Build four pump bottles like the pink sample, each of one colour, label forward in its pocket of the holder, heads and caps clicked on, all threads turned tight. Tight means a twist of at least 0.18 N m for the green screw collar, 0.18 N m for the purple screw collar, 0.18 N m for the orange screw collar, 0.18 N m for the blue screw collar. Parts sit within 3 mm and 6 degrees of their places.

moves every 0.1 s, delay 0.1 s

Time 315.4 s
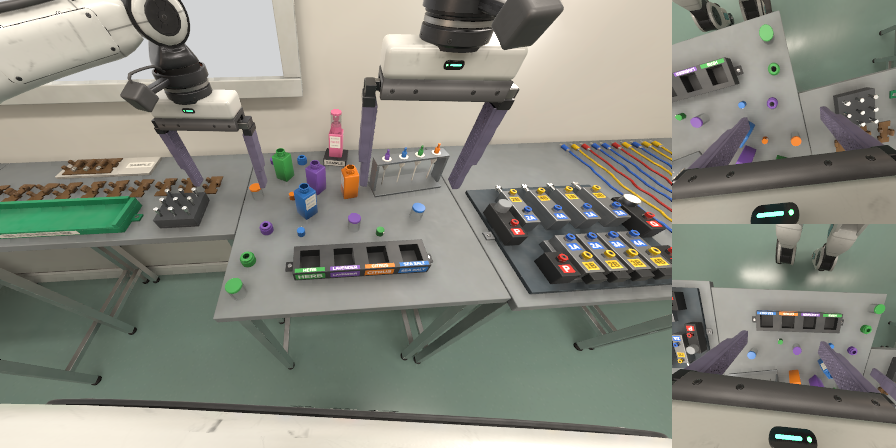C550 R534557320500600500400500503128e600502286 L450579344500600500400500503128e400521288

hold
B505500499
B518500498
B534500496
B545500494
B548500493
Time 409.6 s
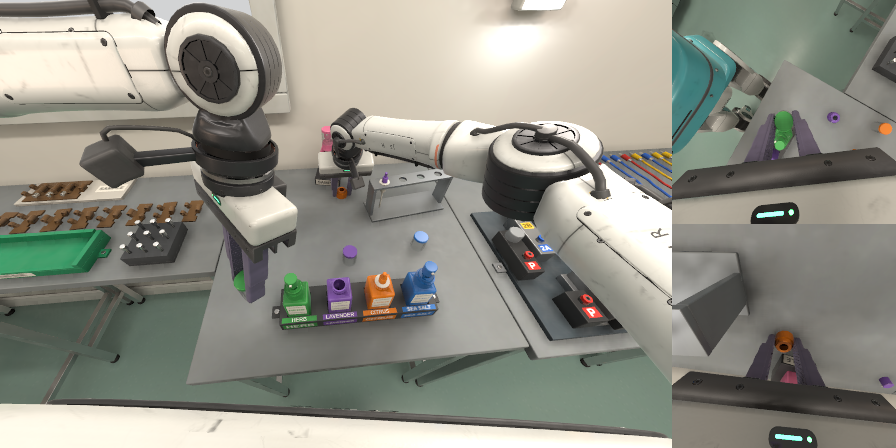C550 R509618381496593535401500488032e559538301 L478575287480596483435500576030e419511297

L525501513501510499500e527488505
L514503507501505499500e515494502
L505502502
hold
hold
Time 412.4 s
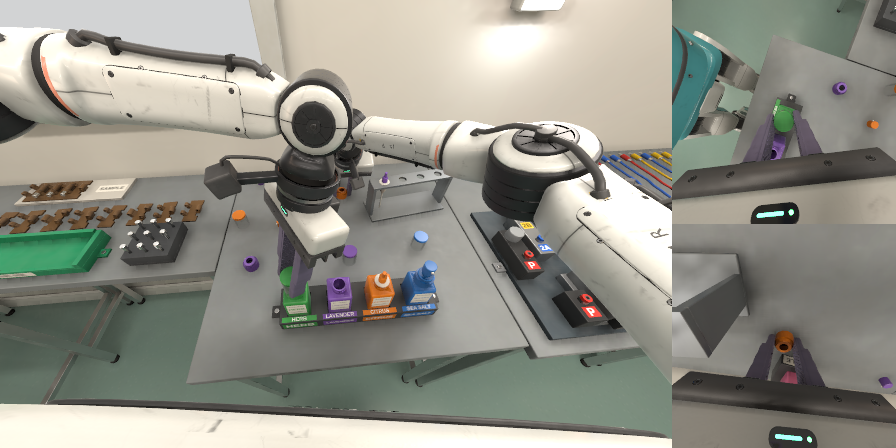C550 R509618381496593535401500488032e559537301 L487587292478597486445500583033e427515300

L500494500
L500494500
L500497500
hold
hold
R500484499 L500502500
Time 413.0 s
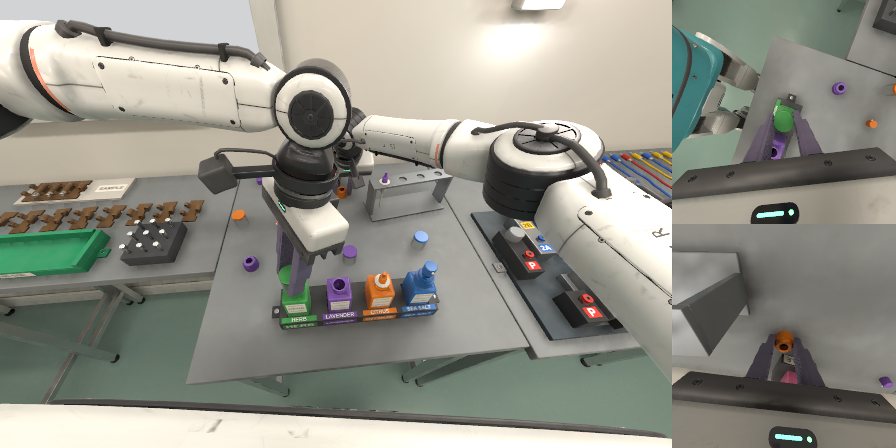C550 R509618381496593535401500488032e559537301 L487586292479597485445500583033e427514300

R501467498 L500505500
R508451492500497500500 L500505500
R515445484500494500500e536459497 L500503500500501500515e501498500
R521443476500491500500
R525448468499488500500 L500501499
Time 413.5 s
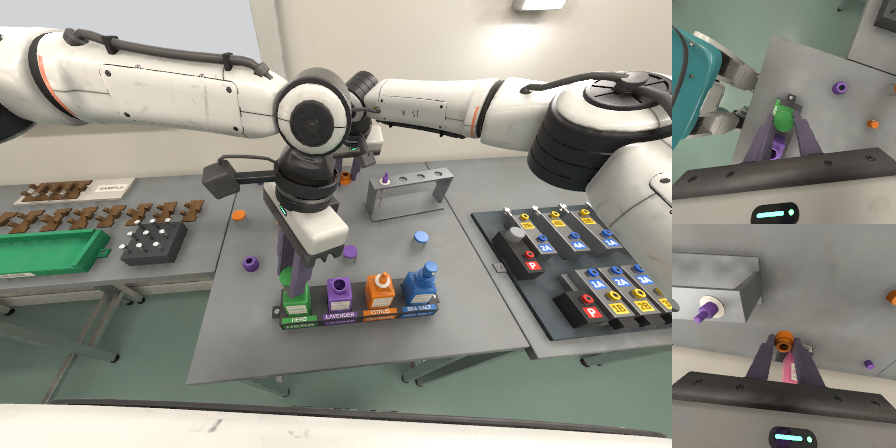C550 R515593374493593536402500480032e575520300 L487587292478597486445500584041e427515300

R528458460499485500500
R530470452499482500500
R529484444499479499500
R525494439498477499500 L500497501
R518500435498476500500e547500469 L500485501
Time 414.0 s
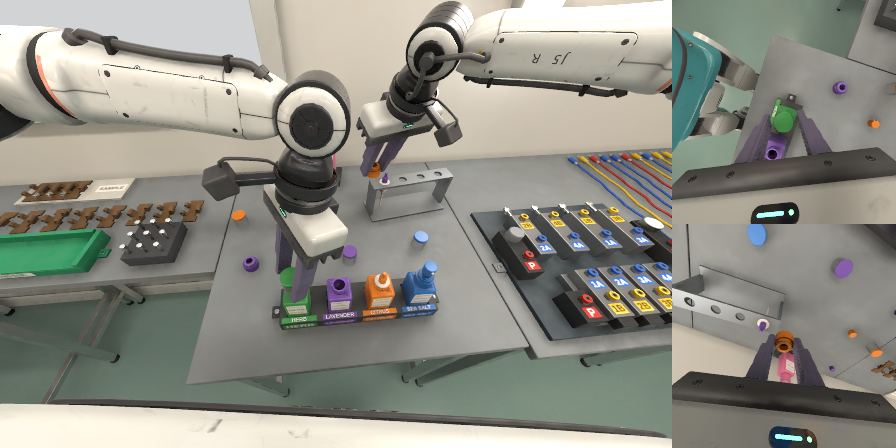C550 R530578348481593532415501448032e606511287 L487587292479597486445500584048e427514300

R511501433499476500500 L499473503500502500494
R503501431499476499500 L497473509501510499500
R496501432499477499500 L494479518501519498500
R489503435498478500500e514502486 L490489530501530497500
R485505440498479500500e507500492 L488499539502539495500e485499495
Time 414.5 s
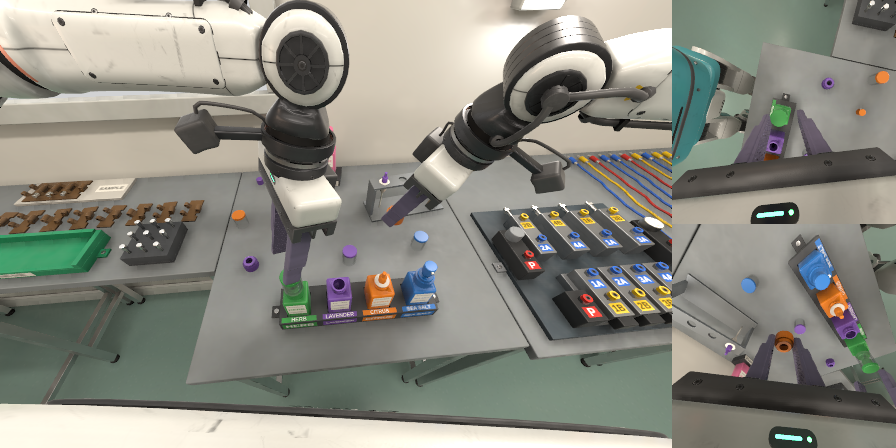C550 R531579312470593521444501417032e622512274 L484576300479597493471501596042e424511298

R485509453499483500500e501501499 L486511544501545494500e480502494
R487511467499488500500 L486520545500547494500e476513495
R492508483 L486529546499548495500e477523497
L486535546499548495500e478528497
L486537546498548495500
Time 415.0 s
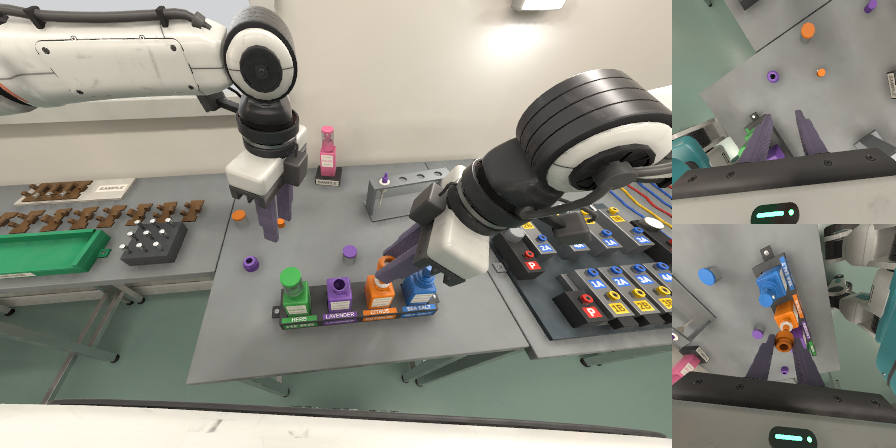C550 R526582296467593515460500408032e622512274 L477585322488599505547501588042e412519296

L486537546496548495500
L486537544496546496500
L487535541496543497500
R500500499 L490528533497536499500
L494520525498526499500
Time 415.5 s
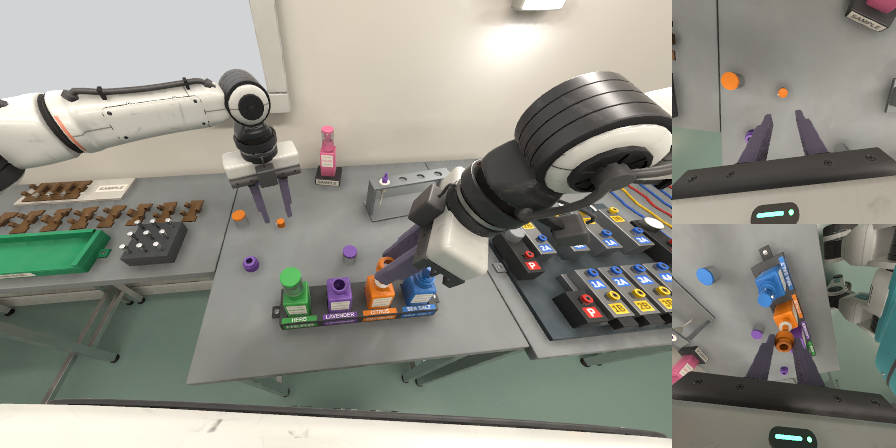C550 R526582296467593514460500408032e622512274 L469605345499600501597500524042e412533297

L497511513500514499500
L500503504501505500500
R500500500
hold
R500501500 L500503500
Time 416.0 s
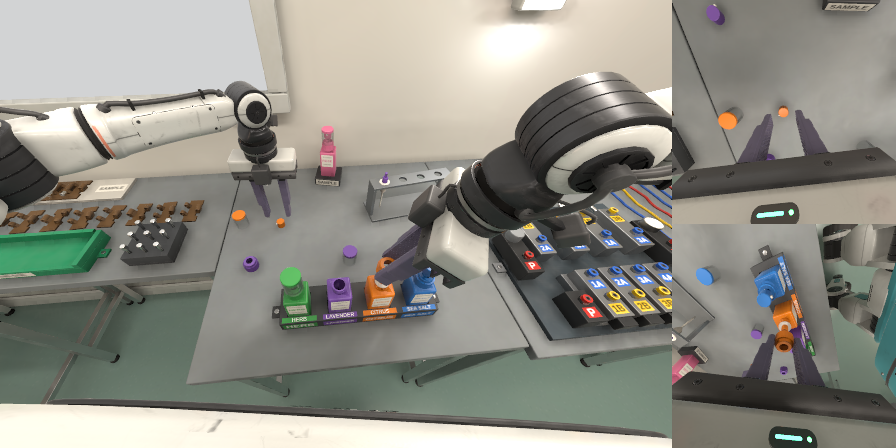C550 R526582296467593514460500408032e622512274 L468608350500600500600500506042e414534298

R500505501 L500513501
R500510501 L500523501
R500514501 L501525500
R500515500 L500521500
R500513500 L500512500
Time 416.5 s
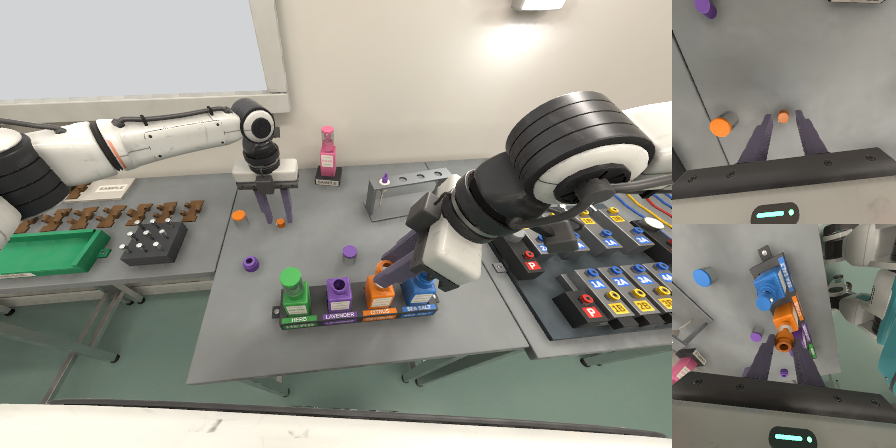C550 R526587297467593514460500408032e622515275 L468617350500600500600500506042e415539298

R500511500
R500510500
R500508500
hold
R500501500
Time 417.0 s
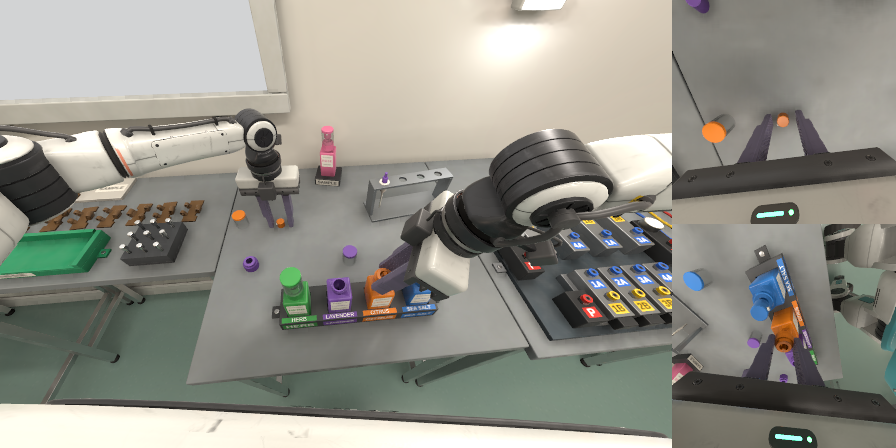C550 R526593297467593514460500408032e621518276 L468619350500600500600500506042e415540298

hold
hold
R500502500 L500500500500500500466
R500503500
R500503500
R500502500500499500515
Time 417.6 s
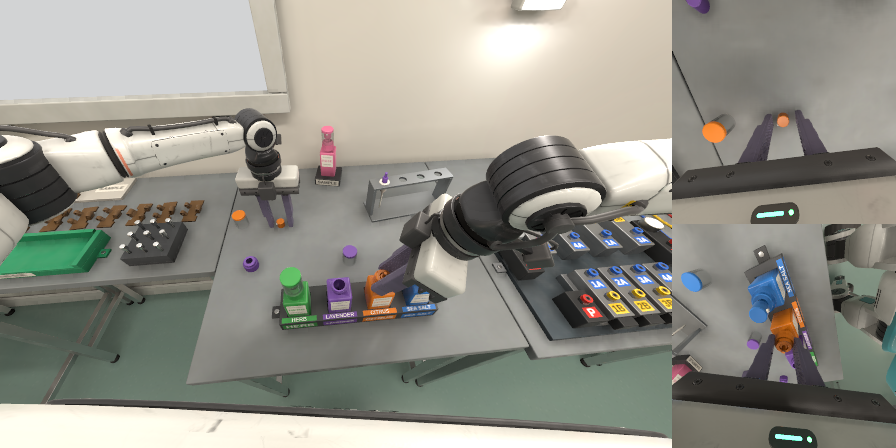C550 R526594297467593514460500408032e621518277 L468619350500600500600500506020e415540298

R500501500
R500501500500500500500
hold
hold
hold
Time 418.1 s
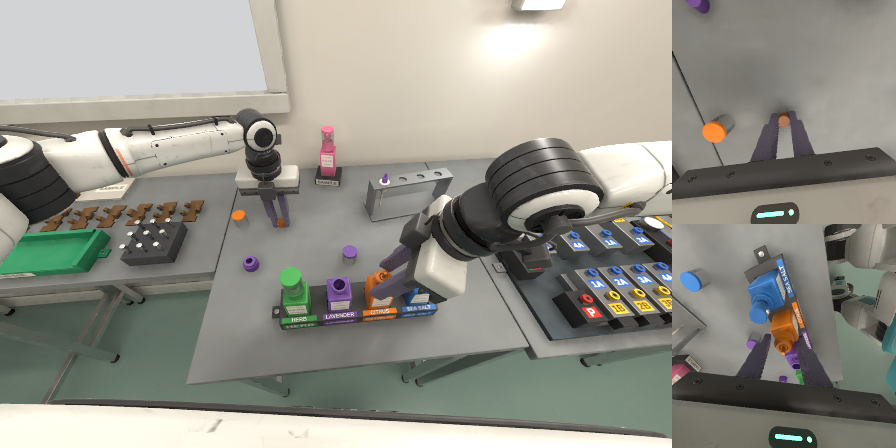C550 R526594297467593514461500408047e621518277 L468619350500600500600500506020e415540298

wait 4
R500500500500500499500
R501501500498500494500
R501501500495499488500
R500501499493499484500e465481524
R501501499492499483500
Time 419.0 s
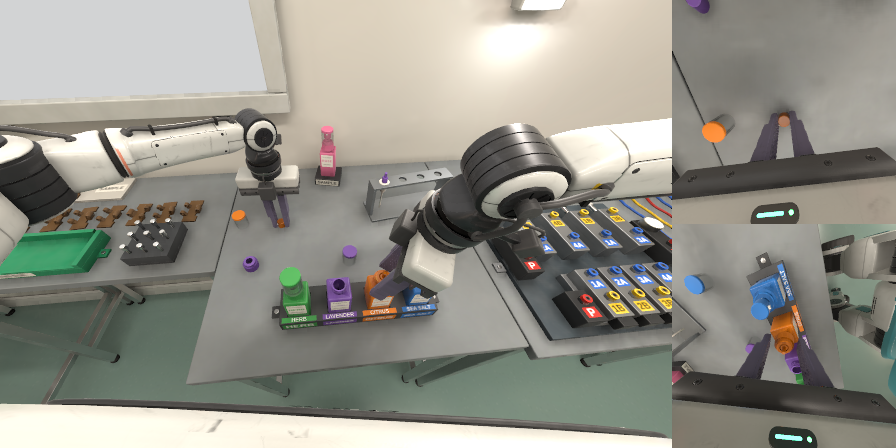C550 R526594296482598508461500408047e612513284 L468619350500600500600500506020e415540298

R502501500493499485500
R501501500495499488471
R501501499498499493500
R500500499
R500500500500500500500
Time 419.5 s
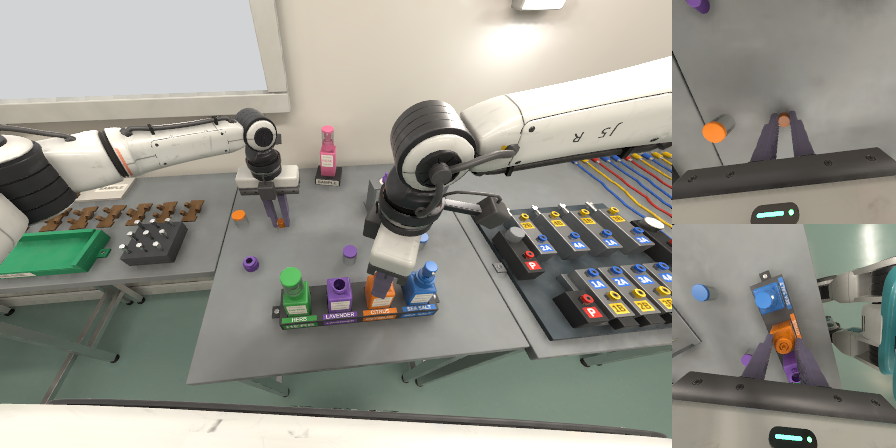C550 R527595296500600500463500407033e600510290 L468619350500600500600500506020e415540298

hold
hold
R500500500500502500500
R500500500500514500500
R500501500500529500500e499495499
